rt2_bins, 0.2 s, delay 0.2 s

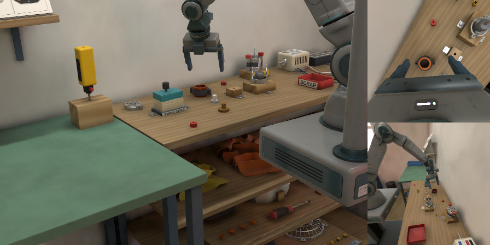R 573 129 899, 23 -28 -93, -75 -66 1, 101. Camera -677 889 1252, 83 -44 -35, -48 -87 -4

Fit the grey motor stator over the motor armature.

0 128 129 121 127 129 127 20
